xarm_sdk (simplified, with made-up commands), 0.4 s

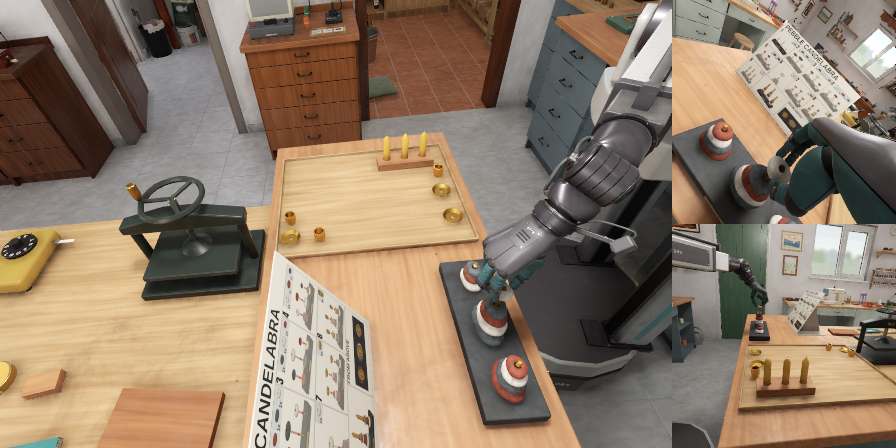R 429 514 970, 0 0 -100, 89 45 0, 26, tips 15 28 121, 23 69 123, 6 67 122, -8 29 64, -17 31 56. Base. Camera 612 905 1532, 17 -67 -72, -98 -15 -9
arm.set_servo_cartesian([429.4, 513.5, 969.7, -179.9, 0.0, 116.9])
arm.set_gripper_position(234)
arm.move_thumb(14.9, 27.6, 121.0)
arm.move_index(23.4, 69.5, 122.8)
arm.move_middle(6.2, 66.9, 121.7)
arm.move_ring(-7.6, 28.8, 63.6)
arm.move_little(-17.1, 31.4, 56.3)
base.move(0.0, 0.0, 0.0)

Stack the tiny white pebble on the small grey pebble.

arm.set_servo_cartesian([429.7, 513.8, 960.4, -179.9, 0.0, 117.0])
arm.set_gripper_position(98)
arm.move_thumb(17.5, 49.9, 112.7)
arm.move_index(21.7, 55.6, 119.7)
arm.move_middle(5.7, 57.8, 118.5)
arm.move_ring(-7.8, 29.1, 62.5)
arm.move_little(-16.6, 31.4, 57.0)
base.move(0.0, 0.1, 0.0)
